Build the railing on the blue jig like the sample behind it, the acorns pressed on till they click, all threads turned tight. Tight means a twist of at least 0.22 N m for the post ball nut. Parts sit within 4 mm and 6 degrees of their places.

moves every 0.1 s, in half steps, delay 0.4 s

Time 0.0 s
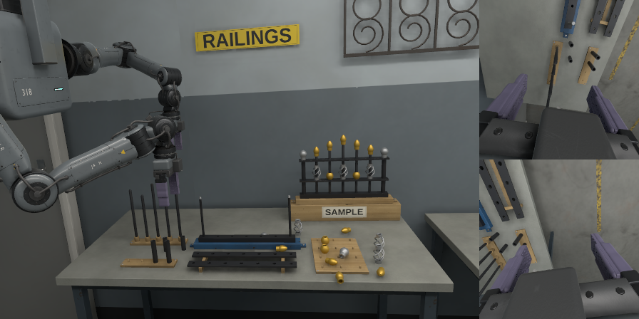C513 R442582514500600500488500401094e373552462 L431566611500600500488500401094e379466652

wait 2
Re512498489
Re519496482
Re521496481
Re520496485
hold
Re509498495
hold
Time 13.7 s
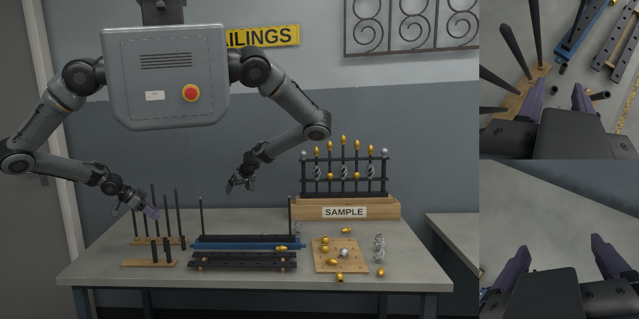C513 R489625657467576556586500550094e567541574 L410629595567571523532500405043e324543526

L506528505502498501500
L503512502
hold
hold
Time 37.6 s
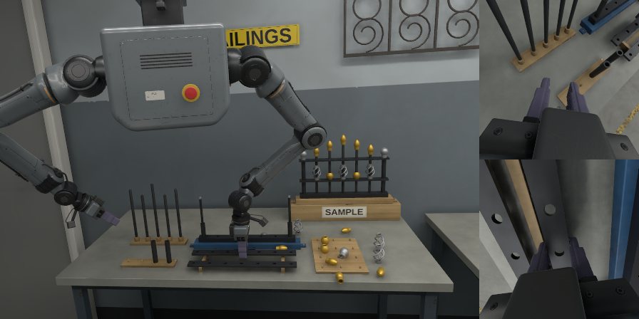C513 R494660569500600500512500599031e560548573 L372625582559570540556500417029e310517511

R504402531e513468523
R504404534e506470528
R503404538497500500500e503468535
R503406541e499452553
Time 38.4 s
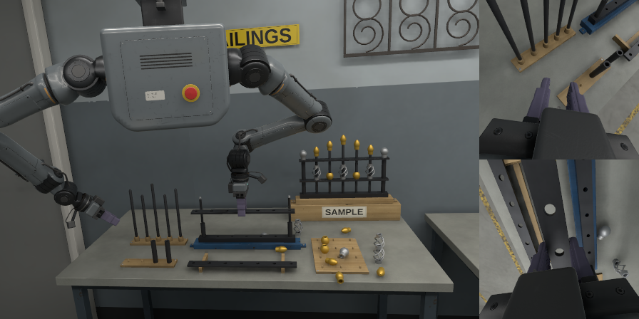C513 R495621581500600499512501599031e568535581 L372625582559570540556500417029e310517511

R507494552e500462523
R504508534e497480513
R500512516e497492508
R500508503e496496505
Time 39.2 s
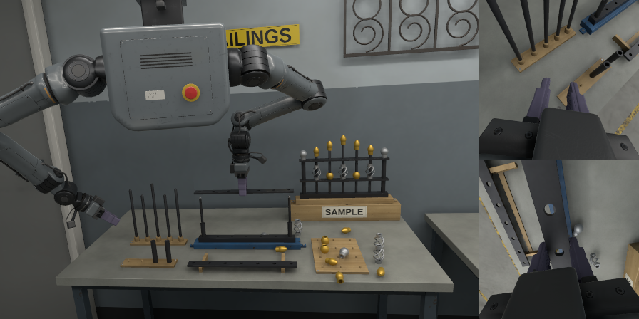C513 R497610598500600499512501599031e567516597 L372625582559570540556500417029e310517511

R502512501
R502514501
R502510501
R499506502
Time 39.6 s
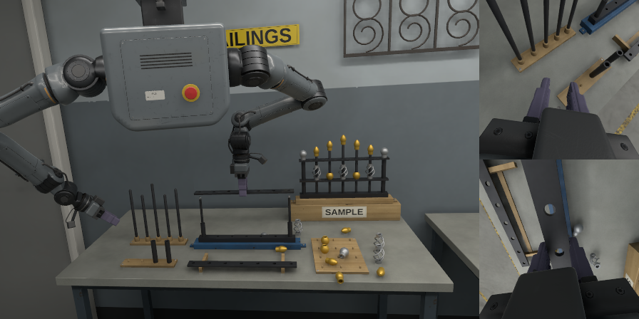C513 R497610598500600499512501599031e567516597 L372625582559570540556500417029e310517511

R500504500
R500500500
hold
hold
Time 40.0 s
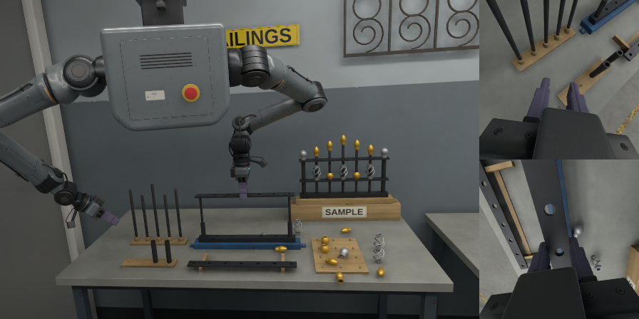C513 R498614598500600499512501599031e566518596 L372625582559570540556500417029e310517511

hold
R502498501
R502502501
R505502504
R503502505
R497500500
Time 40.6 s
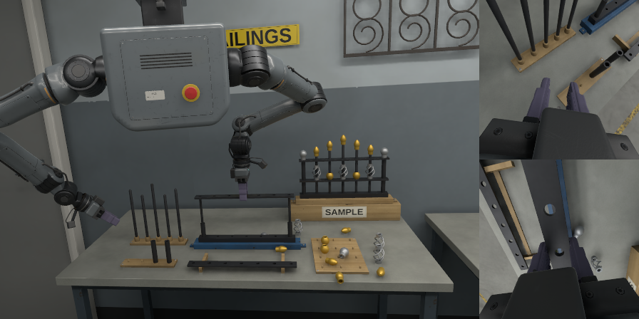C513 R497615598500600499512501599031e566518596 L372625582559570540556500417029e310517511

R494500495500500500500
R497502495
R505500497
R500498503
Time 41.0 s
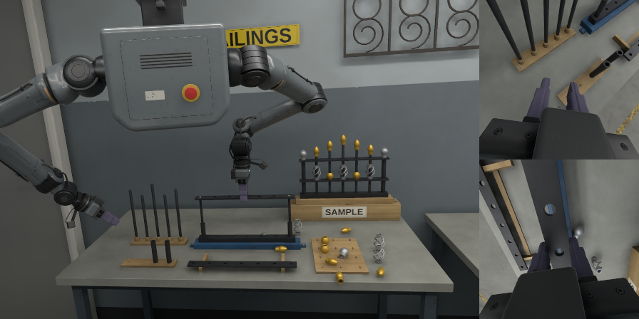C513 R498616598500600499512501599031e566518596 L372625582559570540556500417029e310517511

R497498508
R498498506
R500498500
hold
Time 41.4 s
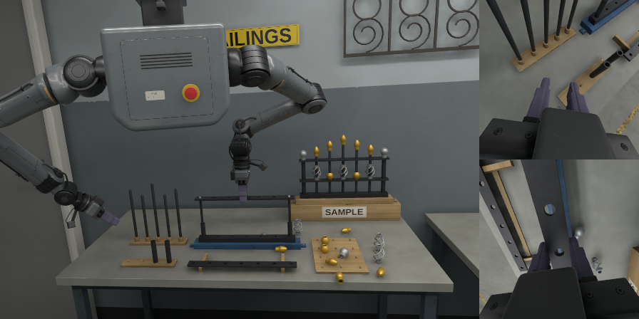C513 R498617598500600499512501599031e566519595 L372625582559570540556500417029e310517511

hold
hold
R502508501
R502522501
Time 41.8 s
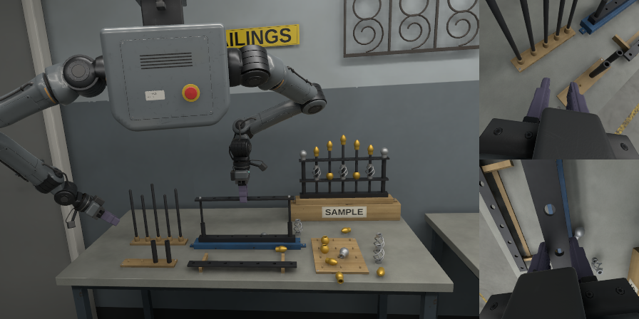C513 R497617598500600498512502599031e566519596 L372625582559570540556500417029e310517511

R500546500e491518498
R500566500e486524499
R502572501
R502566501
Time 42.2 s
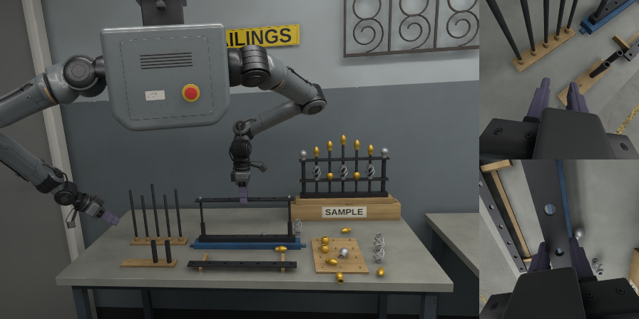C513 R498619598500600498512502599031e566520595 L372625582559570540556500417029e310517511

R502550501
R500532500
R500518503
R502512501
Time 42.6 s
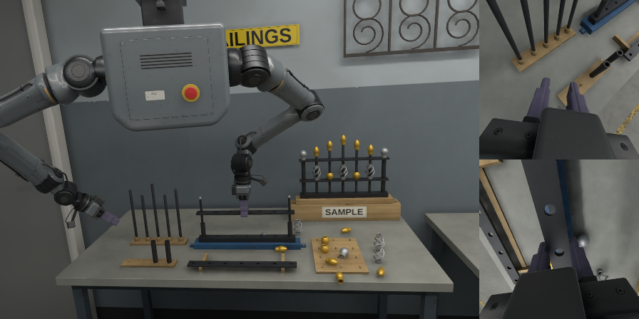C513 R497634598500600498512502599031e563525595 L372625582559570540556500417029e310517511

hold
R500498500
hold
hold
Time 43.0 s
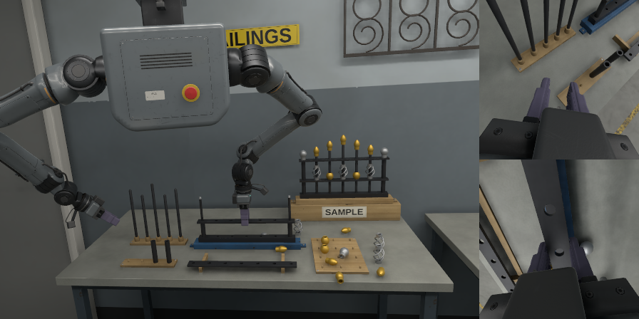C513 R497642598500600498512502599031e560530594 L372625582559570540556500417029e310517511

R500496500
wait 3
R500500503500500500510
hold
R500500500
hold
hold
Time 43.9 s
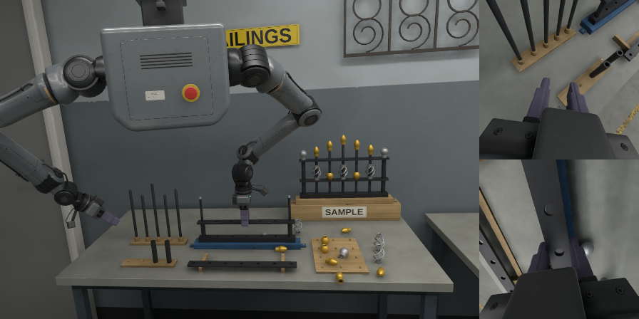C513 R497642598500600499512502599031e560530594 L372625582559570540556500417029e310517511

hold
R500494500
R500482500
R502468504
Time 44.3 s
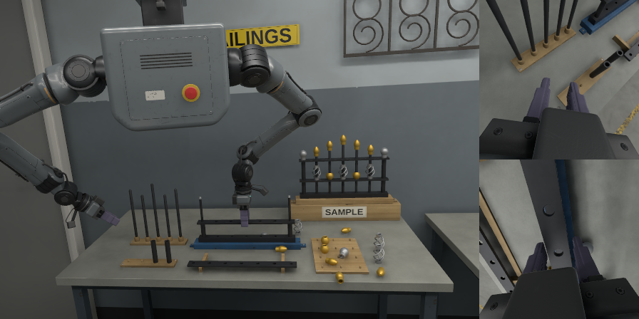C513 R497642598500600499512501599041e560530594 L372625582559570540556500417029e310517511

R503452510
R501450524499496504500
R501466547496492512500
R494480562492488519500
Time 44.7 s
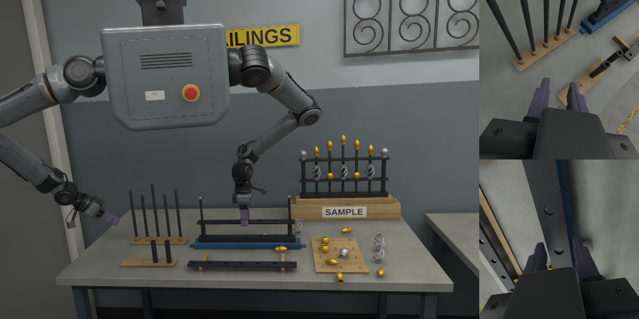C513 R497641598500600499512502599041e561529594 L372625582559570540556500417029e310517511

R473488560491486524500
R450490547493484525500
R432490531493482525500e477500523
R425488520494482526500e473504522
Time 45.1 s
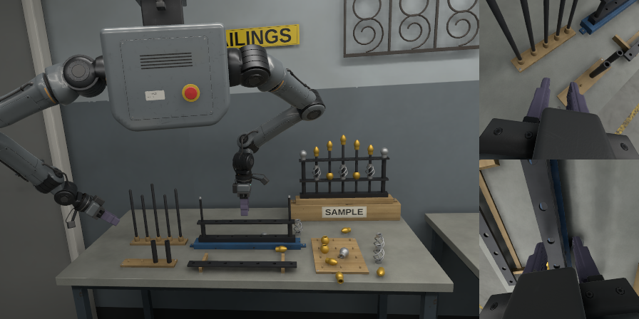C513 R498632604495600497509503600041e564524594 L372625582559570540556500417029e310517511

R423486513493484528500e475508516
R423486507495486529500
R421486503496486528500
R422486502496484528500
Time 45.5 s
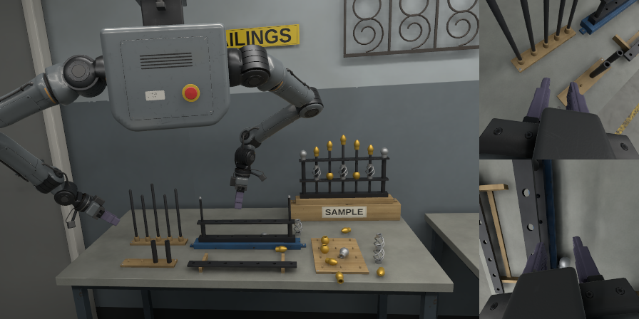C513 R488629614478597490495510599041e562523597 L372625582559570540556500417029e310517511

R421484503498484529500
R421486503499486530500
R421486503499488530500
R422486502499488530500
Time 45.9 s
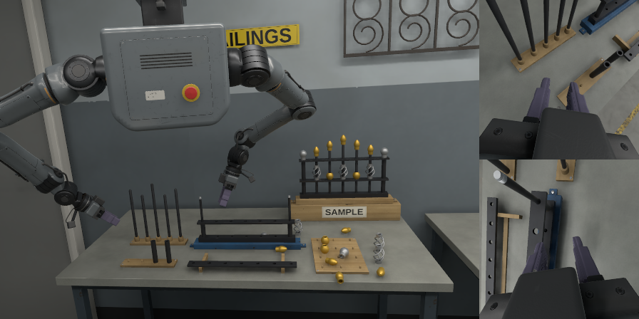C513 R471626616460590482481511598041e556525600 L372625582559570540556500417029e310517511

R422488502500488528500e460516512
R423492503500490526500
R432498502500494516500
R446508498501498508500
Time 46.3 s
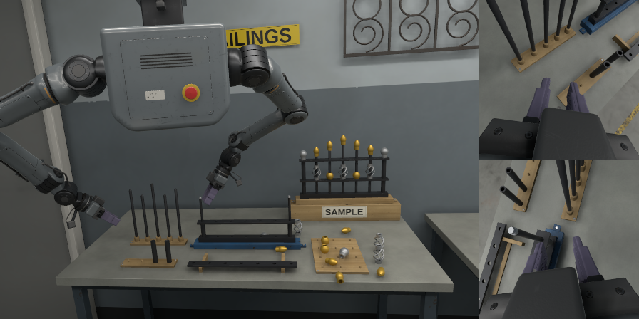C513 R456623617445580476470508595041e549530602 L372625582559570540556500417029e310517511

R465516495
R485518493
R495510496
hold
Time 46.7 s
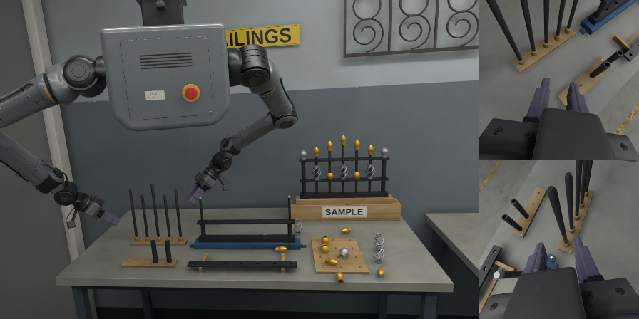C513 R437621617433568471461501592041e539534605 L372625582559570540556500417029e310517511

hold
hold
R492510497500500500494
R484522495
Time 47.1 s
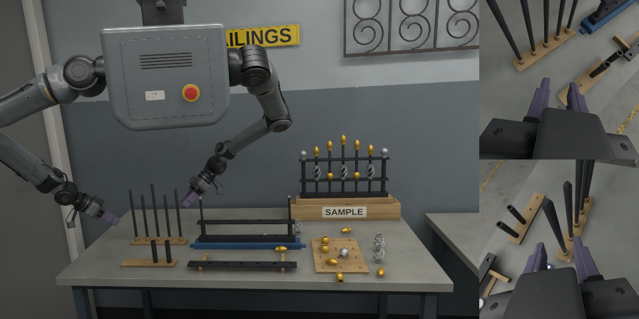C513 R432624616431567471461500592041e535536604 L372625582559570540556500417029e310517511

R477532490
R476534489
R479528491
R485518496
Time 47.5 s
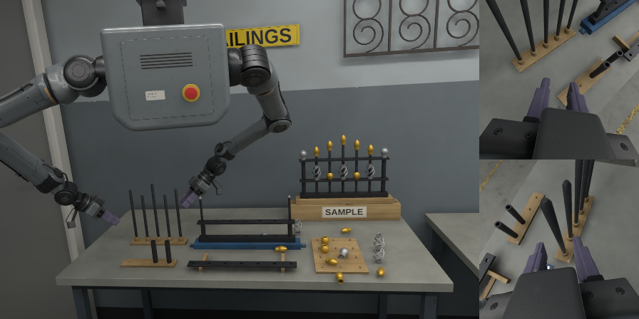C513 R431626616432567471461500592041e534537604 L372625582559570540556500417029e310517511

R494510498
R498504499
hold
hold
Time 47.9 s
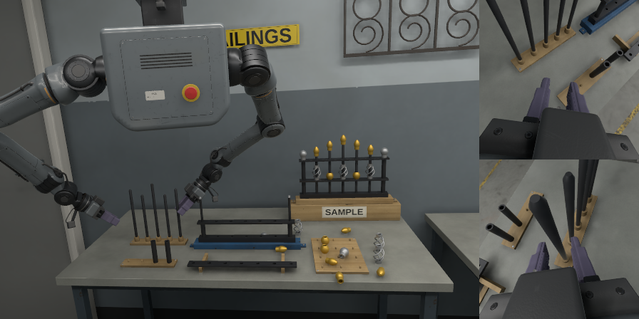C513 R427632614431567471461500592035e528541603 L372625582559570540556500417029e310517511

R500498500500500500464
hold
hold
hold
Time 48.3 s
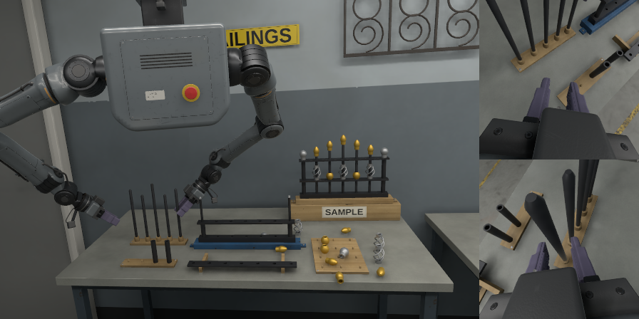C513 R426633614431567471461500592035e526541603 L372625582559570540556500417029e310517511

hold
hold
hold
hold
hold
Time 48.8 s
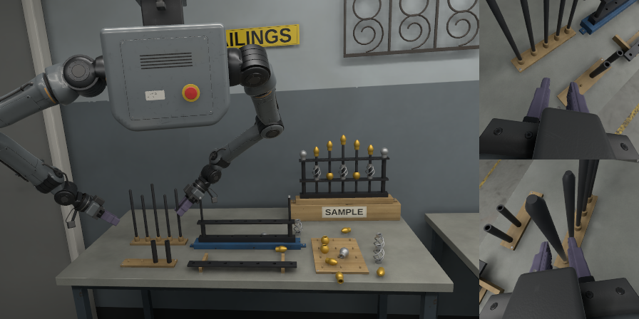C513 R426633614431567471461500592020e527541603 L372625582559570540556500417029e310517511

R500488500
R500474500
R500460503
R502450501
R504442501
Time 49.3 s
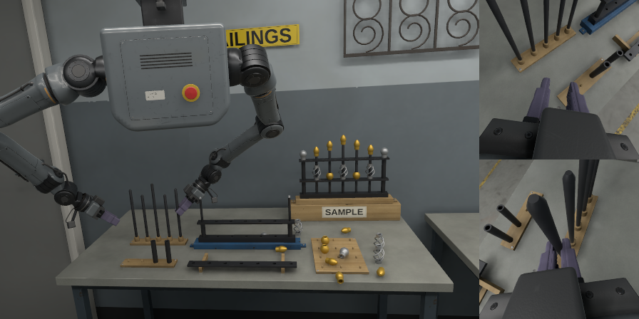C513 R426633614432567471461500592011e527541603 L372625582559570540556500417029e310517511

R513440500500502500500
R537446501500510500500e563474494
R562454503499520502500e586474479
R576462504499526502500
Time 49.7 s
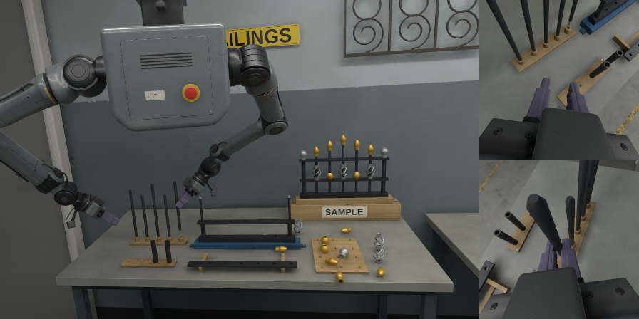C513 R426625614432567471461500592011e531539604 L372625582559570540556500417029e310517511

R579470504499528502500
R580474502500528500500
R582476503500528500500
R583476505499530502500
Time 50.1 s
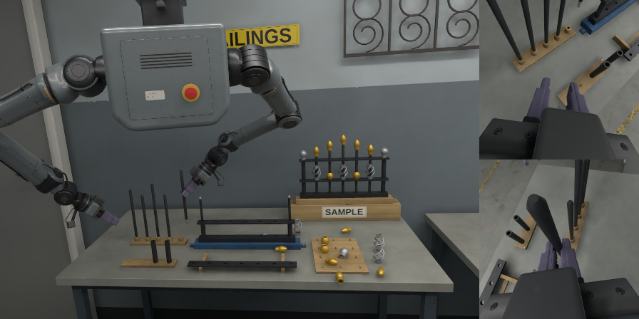C513 R434613614430567477468500595011e544533603 L372625582559570540556500417029e310517511

R583478505499530502500
R583478502500528500500
R582478499502528501500
R581478491502530501500
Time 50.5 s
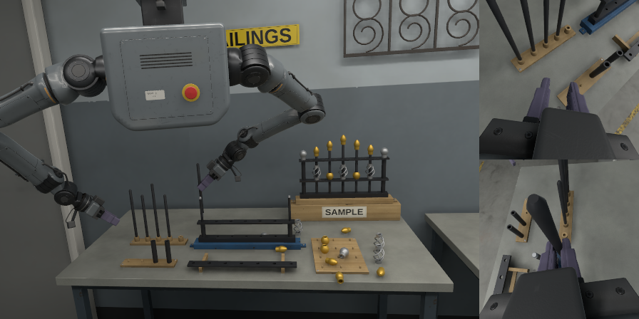C513 R454606615426567495493500600011e564528591 L372625582559570540556500417029e310517511

R576478481500530500500
R556484465499526502500
R533490452499524502500
R510498442500518500500
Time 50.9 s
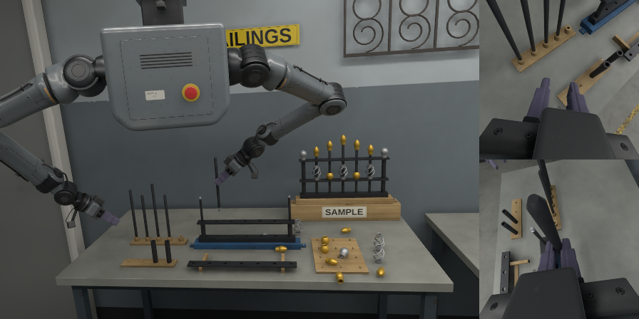C513 R472602615426567511515500599011e580519578 L372625582559570540556500417029e310517511

R498504445500510500500
R496512463500504500500
R498516483
R498512496
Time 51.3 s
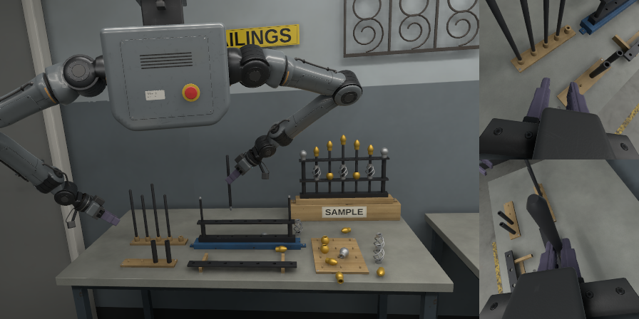C513 R483598607430567525534500594011e588510565 L372625582559570540556500417029e310517511

hold
R500500500
hold
R500500500
